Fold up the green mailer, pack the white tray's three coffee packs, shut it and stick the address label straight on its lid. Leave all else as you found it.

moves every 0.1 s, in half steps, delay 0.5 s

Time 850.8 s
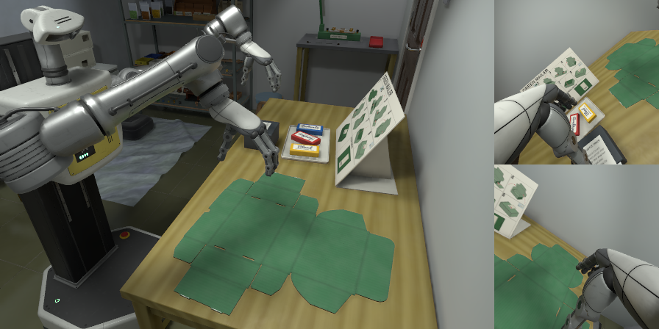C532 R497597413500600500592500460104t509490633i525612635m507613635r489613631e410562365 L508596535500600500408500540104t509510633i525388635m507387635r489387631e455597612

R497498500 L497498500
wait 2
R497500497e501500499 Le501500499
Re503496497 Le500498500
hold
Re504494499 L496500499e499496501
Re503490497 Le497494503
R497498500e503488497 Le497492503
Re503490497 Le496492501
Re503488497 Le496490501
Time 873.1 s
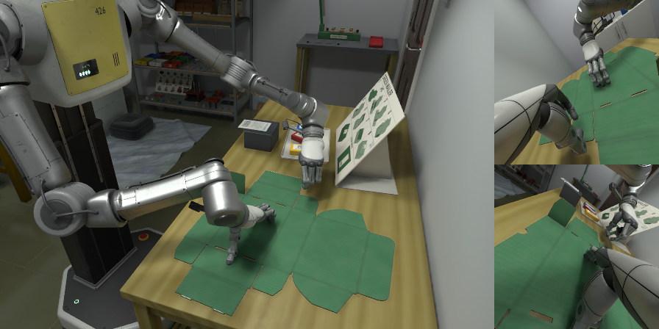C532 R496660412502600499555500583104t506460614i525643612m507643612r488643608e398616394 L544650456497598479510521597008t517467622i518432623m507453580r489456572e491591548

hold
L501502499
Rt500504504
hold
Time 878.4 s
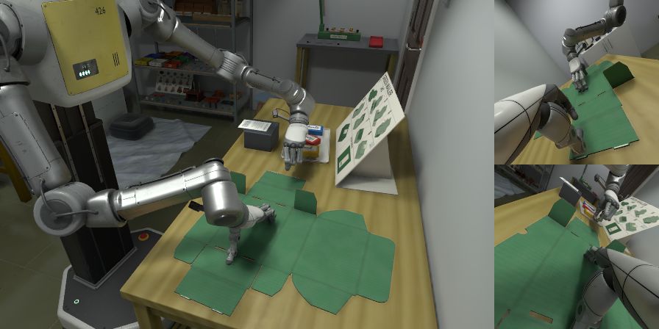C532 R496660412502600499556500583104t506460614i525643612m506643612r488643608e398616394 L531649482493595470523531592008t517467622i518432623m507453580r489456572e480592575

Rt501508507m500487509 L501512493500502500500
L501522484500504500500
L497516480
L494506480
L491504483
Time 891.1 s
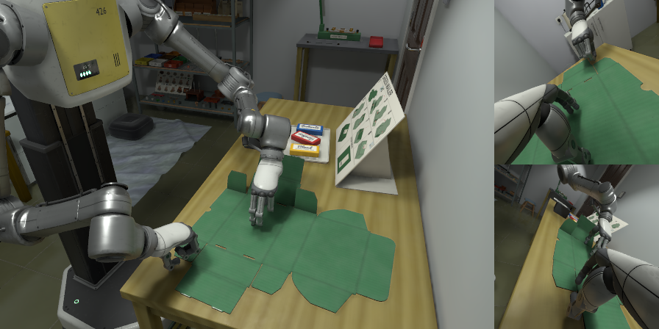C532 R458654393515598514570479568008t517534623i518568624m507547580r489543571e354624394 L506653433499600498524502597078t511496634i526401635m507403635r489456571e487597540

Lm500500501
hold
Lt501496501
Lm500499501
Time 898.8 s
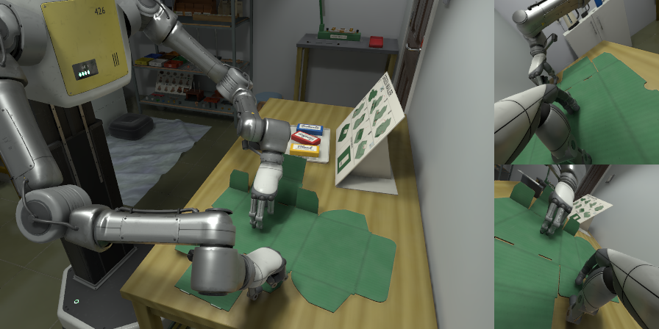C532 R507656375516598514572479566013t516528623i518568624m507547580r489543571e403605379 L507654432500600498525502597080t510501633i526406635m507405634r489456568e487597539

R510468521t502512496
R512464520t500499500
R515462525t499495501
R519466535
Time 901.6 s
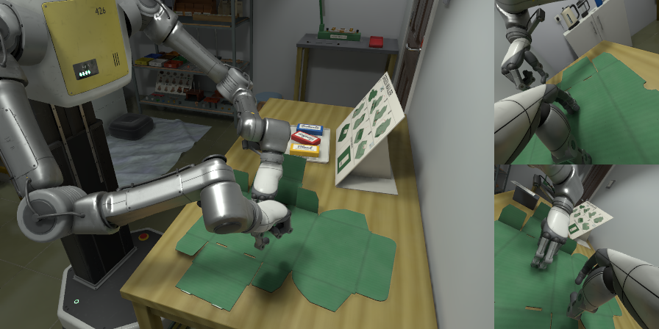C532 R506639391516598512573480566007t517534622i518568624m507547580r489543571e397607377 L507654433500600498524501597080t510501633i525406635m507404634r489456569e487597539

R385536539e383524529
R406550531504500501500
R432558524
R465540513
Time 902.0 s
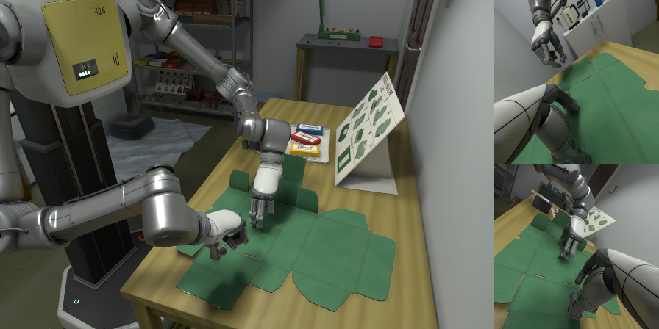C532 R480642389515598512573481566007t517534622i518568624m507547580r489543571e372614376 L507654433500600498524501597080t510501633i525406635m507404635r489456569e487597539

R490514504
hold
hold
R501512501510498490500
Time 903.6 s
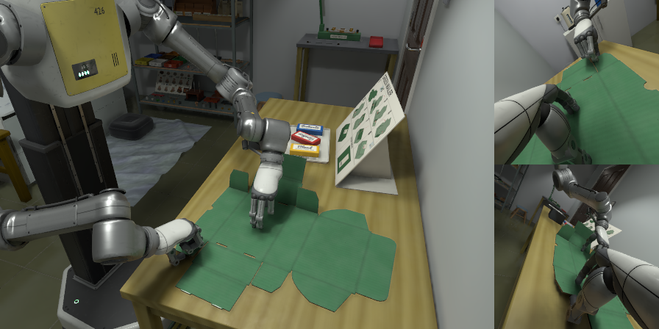C532 R461655401524595522569467564014t516528623i518568624m507547580r489543571e348620386 L507654433500600498524502597080t510502633i525407635m507405634r489456569e487597539

R523464542e527512521
R528472549496504504500t500501499
R529484553493508510500
R531500555492510511500
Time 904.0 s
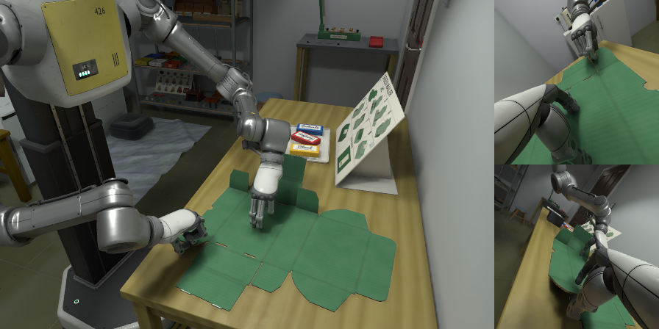C532 R463649405524594522569467564007t517535623i518568624m507547580r489543571e350620387 L507654433500600498524502597080t510502633i525406635m507404634r489456569e487597539

R529512553490510510500t500500499
R528524549490510510500
R525536543492510509500
R519540535493510507500t500500501e521514548
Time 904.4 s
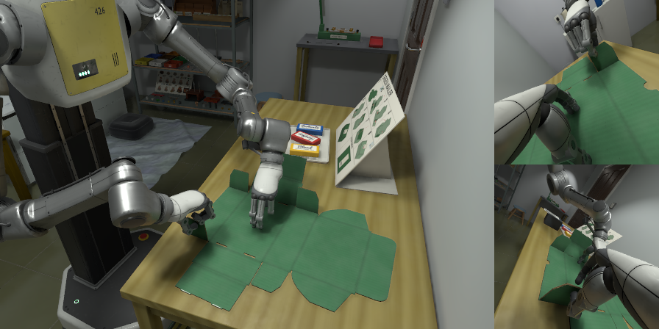C532 R468644415521596519572472563006t517535622i518568624m507547580r489543571e358623392 L507654433500600498524502597080t510502633i525406635m507404634r489456569e487597539

R513538524494508506500e513510538
R507528513496504504500e507504521
R501518504t500499500e503502508
R500508500
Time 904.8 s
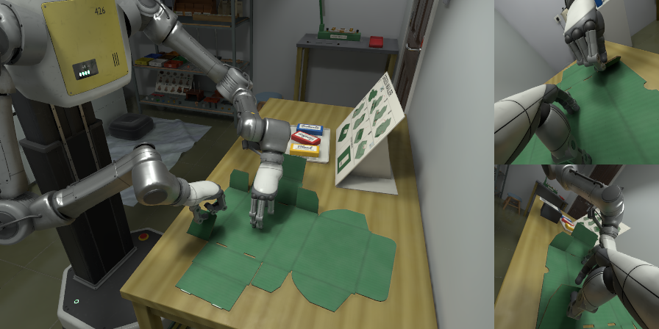C532 R474649426515598511579482559007t517535621i518568624m507547580r489543571e365626401 L507654433500600498524502597080t510501633i525406635m507404634r489456569e487597539

R499500499500498500500t500499501
R494472489500492500500
R488440475501486499500
R489432456506482494500
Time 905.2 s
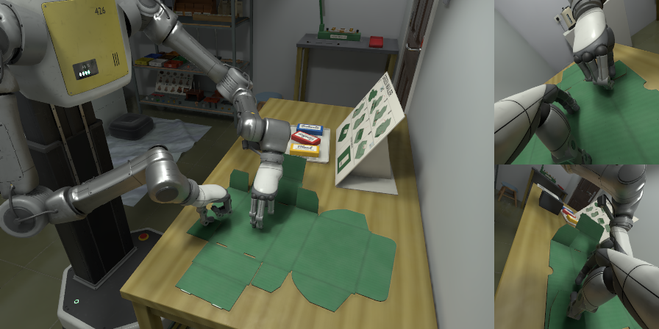C532 R476654429512599508581486556007t517534622i518568624m507547580r489543571e367627407 L507654433500600498524502597080t510501633i525406635m507404634r489456569e487597539

R496444438508482491500e505476432
R516462415e519470432
R535478398501496501500e536464432
R549492392e549462438
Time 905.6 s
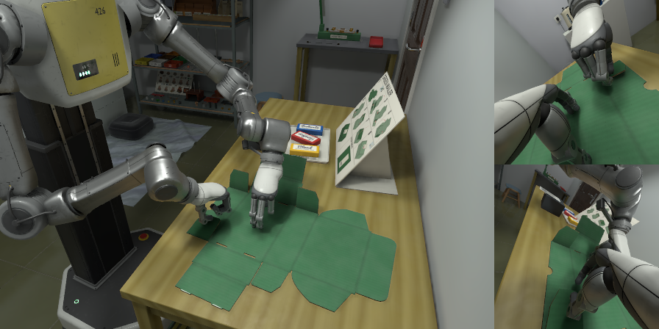C532 R474648427512599508578486561008t517534622i518568624m507547580r489543571e368626401 L507654433500600498524501597080t510501633i525406635m507404634r489456569e487597539

R559504396e554464450
R568518404e562466462
R574528410e567464471
R576532413500500497500e575460478
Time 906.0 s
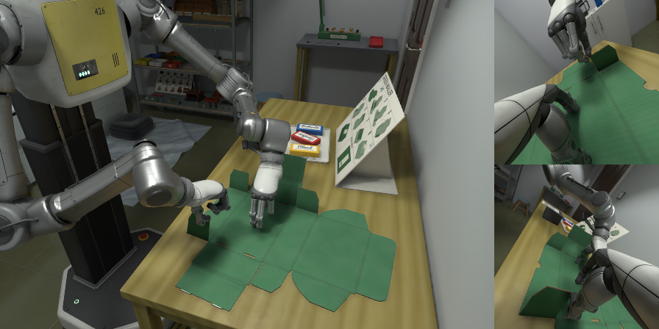C532 R478639409514598513572481567008t517533623i518568624m507547580r489543571e372620386 L507654433500600498524502597080t510501633i525406635m507404635r489456569e487597539

R574534415501500496500
R558546434
R540556456
R521538478
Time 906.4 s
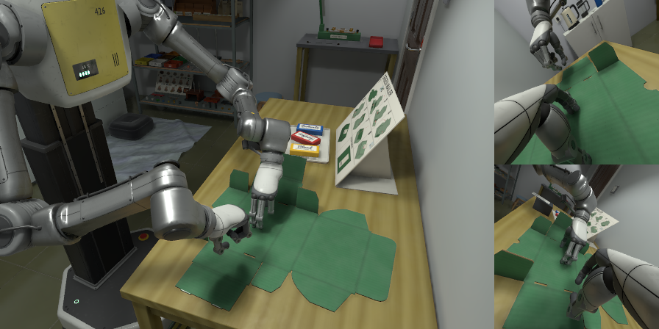C532 R492643388513598514572481567008t517533623i518568624m507547580r489543571e385612377 L507654433500600498524502597080t510501633i525406635m507404635r489456569e487597539

R506514494
hold
hold
R504512507
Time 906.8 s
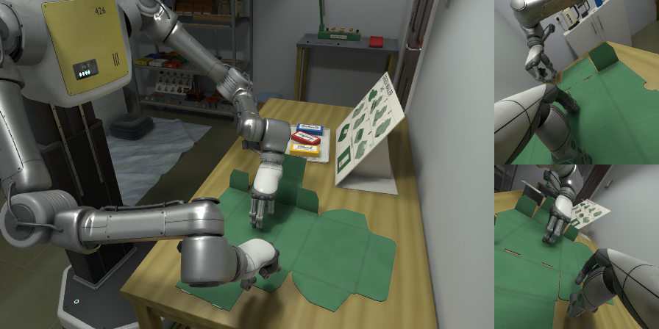C532 R505652373515598515571479567008t517533623i518568624m507547580r489543571e400603375 L507654433500600498524502597080t510501633i525406635m507404635r489456569e487597539

R509522514500502500500
R510516518
R509506517
R506502514
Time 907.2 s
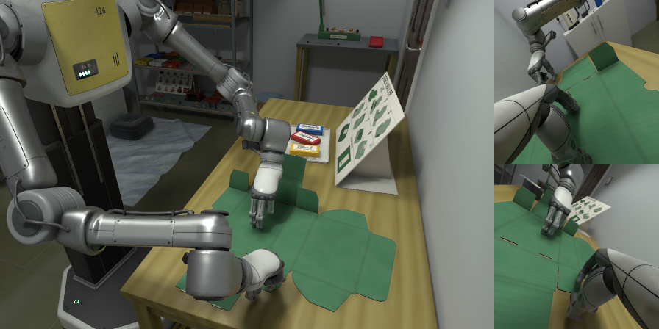C532 R506654372515598514572479567008t517533623i518568624m507547580r489543571e401603375 L507654433500600498524502597080t510501633i525406635m507404635r489456569e487597539

R506504514
R504502513t501504499
R503500511t501506499
R503496511t501508499
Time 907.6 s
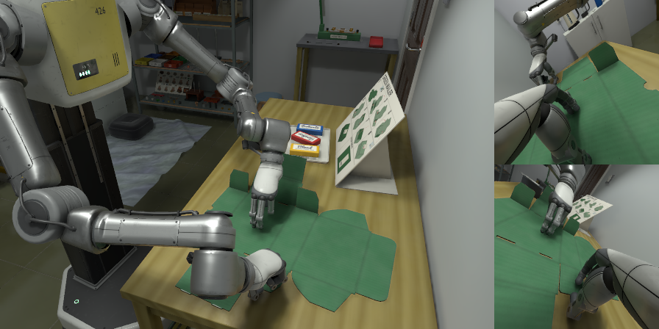C532 R507657375515598514572479566010t517532623i518568624m507547580r489543571e402604377 L507654433500600498524502597080t510501633i525406635m507404634r489456569e487597539

R503490511t502510498
R504482513t502512497
R504480513t502513497
R504486513t503514496
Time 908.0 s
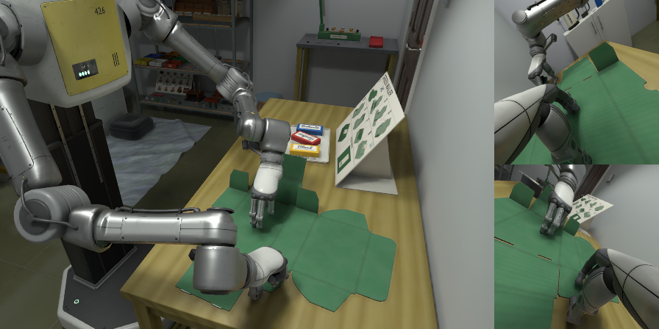C532 R508656376515598514572480566014t516528623i518568624m507547580r489543571e403604377 L507654433500600498524502597080t510502633i525407635m507404634r489456569e487597539

Rt503516495 Lt501491501
Rt503517495
Rt503517495 Lr500500499
Rt503518495
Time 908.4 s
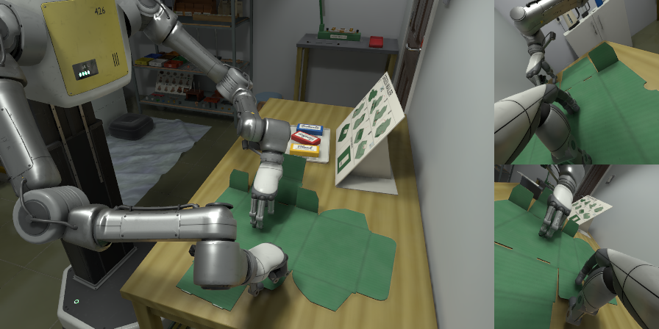C532 R508653377515598514572480566015t516527624i518568624m507547580r489543571e402604377 L507654433500600498524502597080t510502633i525407635m507405634r489456569e487597540

R504496513t503518494
R509482520t504519494
R512470528 Lm500499501
R515466537t503518495
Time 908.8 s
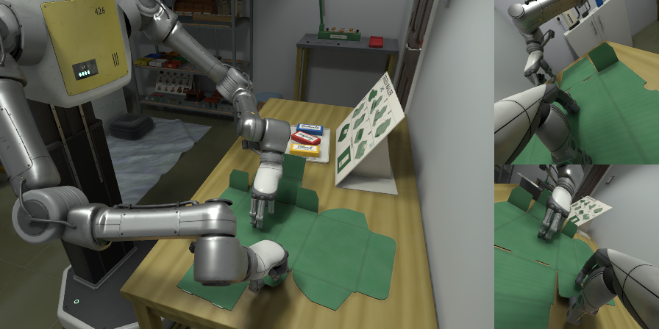C532 R508652377515598513572480566013t516529623i518568624m507547580r489543571e402604377 L507654433500600498524502597080t510503633i525407635m507405634r489456568e487597540

R519468544t503517495 L496530501t501489501
R525476552 Lt501489501
R528488555500502500500t501506500 L496530501501502501500
R529494553499506501500t499498503 Lt501489501r500499499
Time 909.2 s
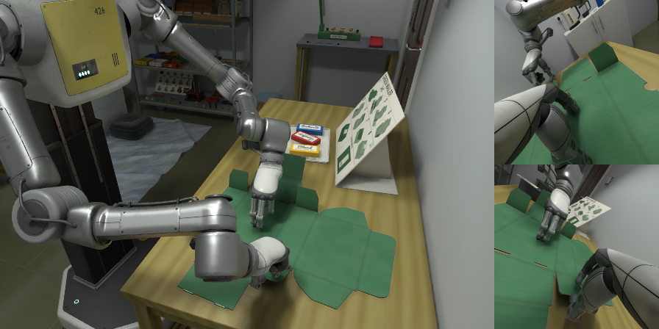C532 R509648378515598513572480566009t517533621i518568624m507547580r489543571e403603377 L507654433500600498523502597081t510504633i524409635m507405635r489456568e487597540

R529500550499510504500t498493504 Lt501489501i501496501m500500501
R528512552497510503500t498491504 Li501497501
R528526549497510503500t498490504 Lt501489501r500500499
R525540543496510504500t498490504 Lt501488501m500501500
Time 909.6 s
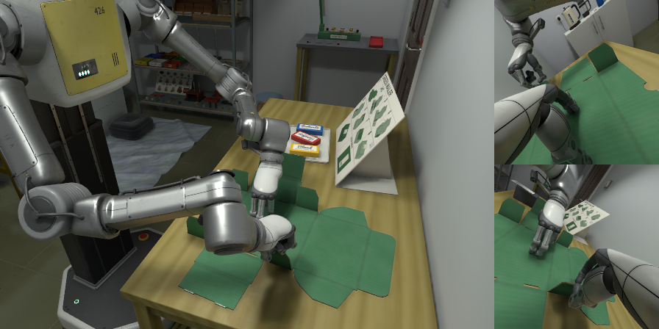C532 R514641388515598514572479566000t520549616i518568624m507547580r489543571e406604379 L507654433500600498523502597081t510503633i524408635m507404635r489456568e487597540

R520546534497510503500t498492503 Lt501487501i501498500m500502500r500500498
R513548524499508501500t499494502 Lt501486501r500499498
R507542513499506501500e504504513 Lt501486501r500499498
R503528506t499497500e501498496 Lt501487501
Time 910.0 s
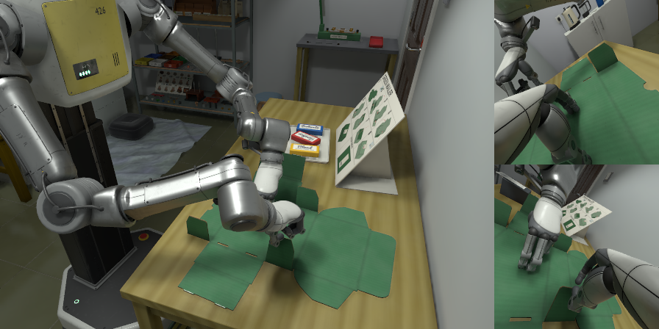C532 R520644399513599511577483561000t518541621i518568624m507547580r489543571e410605386 L507654433500600498523502597080t510503633i524408636m507404635r489455567e487597540

R500514500e500496492 Lt501487501r500500499
R500510500t500499500e500498497 Lt501488501
R497492494500496500500 Lt501488501
R490460485500490500500t500500501 Lt501488501m500501501
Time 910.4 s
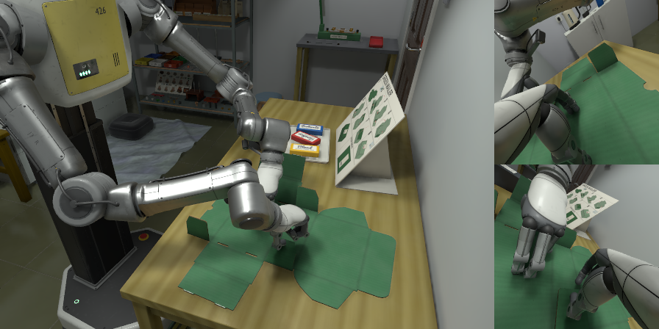C532 R523654405511599508581486556009t517533623i518568624m507547580r489543571e412607392 L507654433500600498523502597080t510503633i524408635m507404635r489455564e487597540

R478434473503484497500 Lt501488501r500500501
R463436467507482493500t500501500 Lt501488501
R447452457508486491500t500502500 Lt501488501
R427470443506492497500
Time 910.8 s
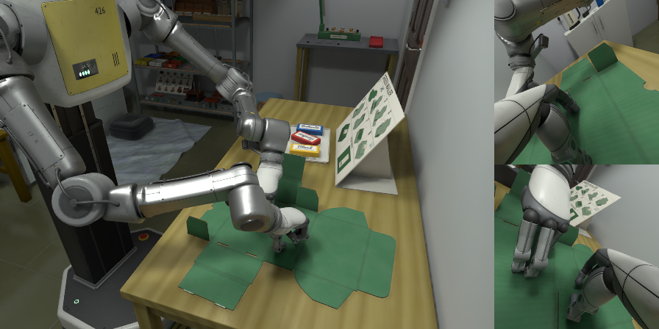C532 R523654405511599508581486557010t517532622i518568624m507547580r489543571e412606390 L507654433500600498523502597080t510503633i524408635m507404635r489455563e487597540

R416482435501494501500
R411492431 Lt501489501i501497500r500501501
R407504429503494500500
R406518431507488496500
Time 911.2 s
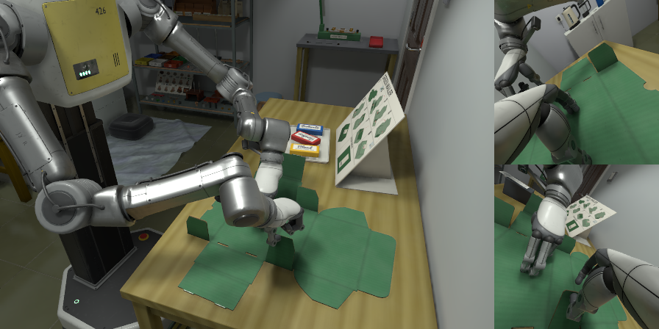C532 R516641398515598512573481565009t517532623i518568624m507547580r489543571e406605381 L507654433500600498523502597080t510503633i524408635m507404635r489455564e487597540

R407530432510484493500 Lt501489501
R408536434513482493500e433500480
R417542442513482493500
R438556457510488493500 Lt501489501
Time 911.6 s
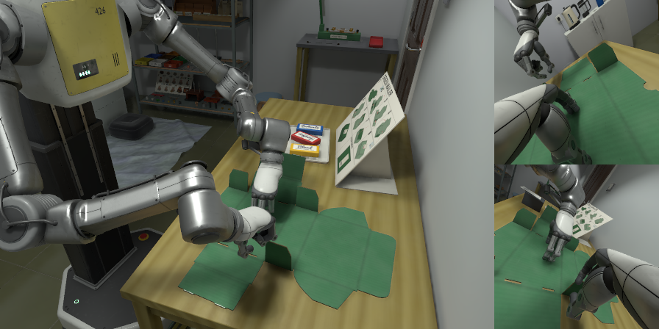C532 R496639384515598513571480568008t517533623i518568624m507547580r489543571e388606371 L507654433500600498523502597081t510503633i524408635m507404635r489455565e487597540

R464552474506492497500 Lt501489501
R486528489 Lt501489501
R497506497 Lt501489501
R500500500500500500500
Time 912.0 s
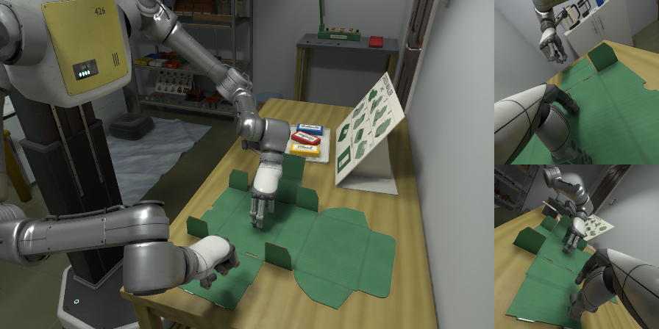C532 R477647371519595523561470574008t517533623i518568624m507547580r489543571e373606366 L507654433501600498523502597081t510503633i524408635m507404635r489456565e487597540

hold
hold
R510512504500498500500
R519522510500496500500
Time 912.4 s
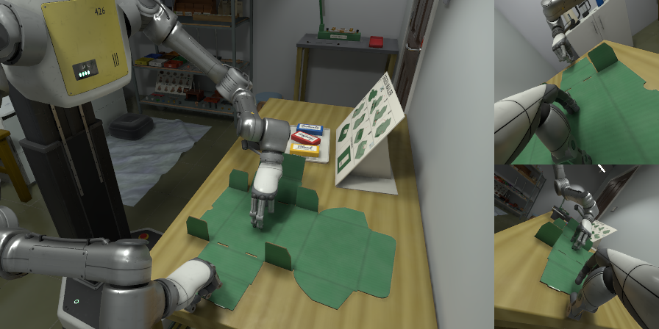C532 R472653367520594526557467575008t517533623i518568624m507547580r489543571e371606366 L507654433501600498523502597081t510503633i524408635m507404635r489456565e487597540

R519516515
R513506518
R509504517
R509504517t501503499 Lr500500501
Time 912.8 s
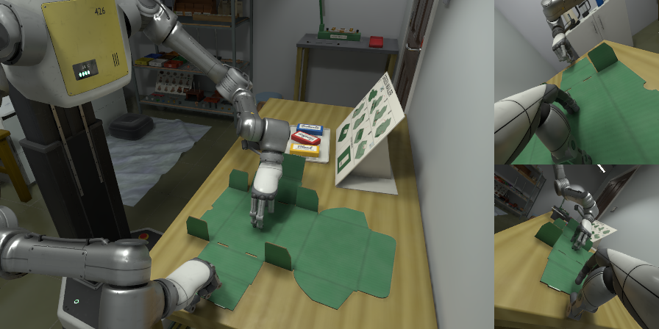C532 R473654368520594526557467575008t517533623i518568624m507547580r489543571e372607366 L507654433501600498524502597081t510503633i524408635m507404635r489456565e487597540

R507504515t501506499
R504502513t501508499 Lt501489501
R506498511t502511499
R506492511t502513498
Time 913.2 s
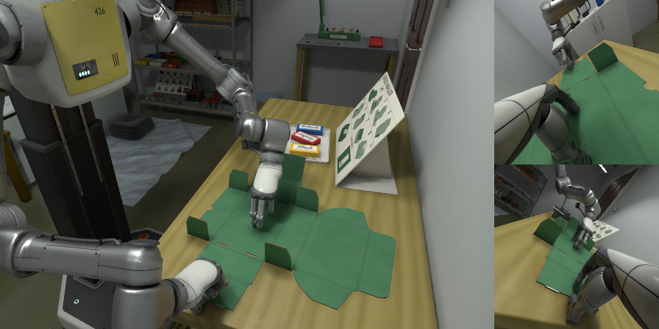C532 R475656370520595526556467576012t516529623i518568624m507547580r489543571e375607368 L507654433501600498524502597081t510503633i524408635m507404635r489456565e487597540

R506486514t503515497
R507478515t503518496
R510470521t504520495
R513464527t504522494 Lt501489501m500499501
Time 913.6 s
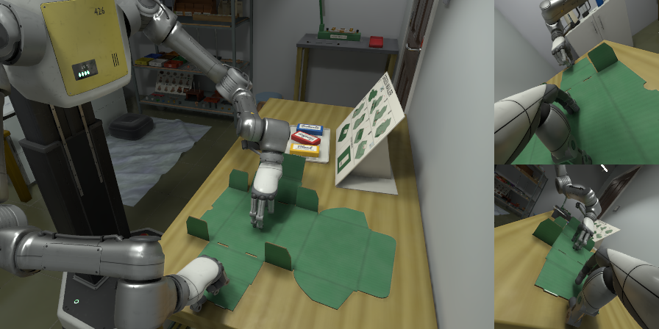C532 R476655371519595526556468576016t515525624i518568624m507547580r489543571e375607368 L507654433501600498524502597081t510503633i524408635m507404635r489456566e487597540

R518462536t504523493 Lt501490501i501495501r500500501
R519464538t504523493
R501486504t504522494 Lt501491501r500500501
R481518465 Lm500496500r500501501
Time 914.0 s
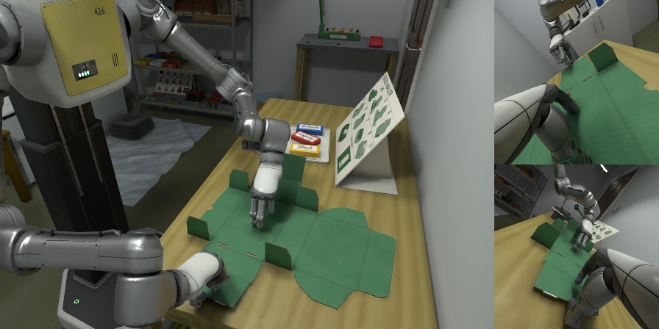C532 R476651372519595526556468576017t515524624i518568624m507547580r489543571e374607367 L507654433501600498524502597080t510503633i524409635m507406635r489456566e487597540

R475552448t500499502 Li501492500r500501502
R478570457t498488505
R488550478t497486505
R497518494 Lr500500501
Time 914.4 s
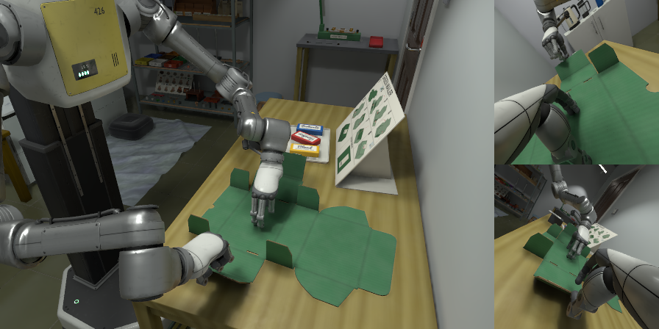C532 R478643376519595526556468576000t519545618i518568624m507547580r489543571e375606366 L507654433500600498524502597077t510502633i524411635m507406635r489456567e487597540

Lt501493501
Rt500498500
R501500504
R512504522
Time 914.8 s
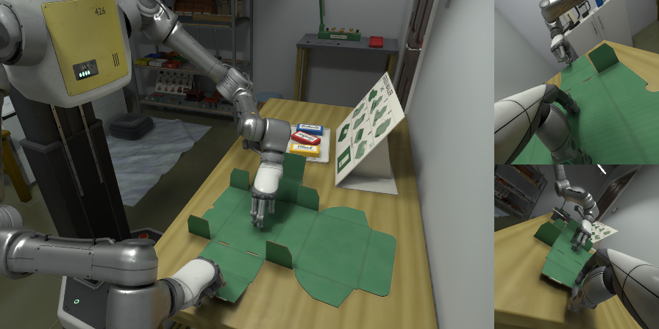C532 R474655367520594527556466576003t518538621i518568624m507547580r489543571e374606366 L507654433500600498524502597078t510502633i524411635m507404635r489457569e487597540

R522508541
R522498541503500497500
R516482532507500496500
R513466529501500499500t500502499i500497499
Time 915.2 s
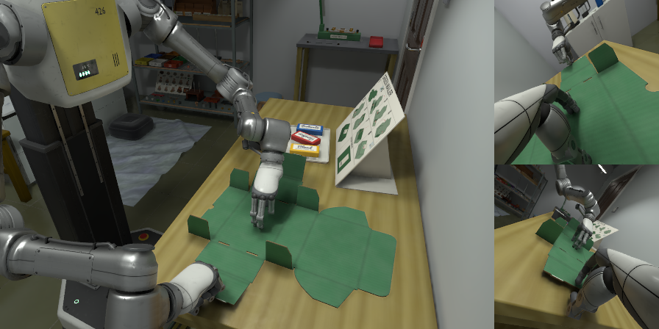C532 R474655367520594527556467576008t517534622i518568624m507547580r489543571e374606366 L507654433500600498524502597078t510502633i524410635m507404635r489457570e487597540

R515452531492500506500t500501500i500499500
R520450542487500510500
R529452553486500512500i500501500
R536448566483500512500t500502500
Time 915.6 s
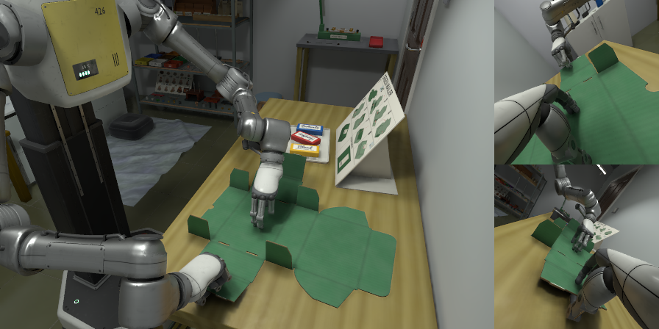C532 R478654375521593529556464575009t517533622i518568624m507547580r489543571e375608369 L507654433500600498524502597078t510502633i524410635m507404635r489457570e487597540

R539446577485500510500
R544452584t501508499e554502522
R544466587t502513498e553508532
R545484588503500500500t504520497e550510537
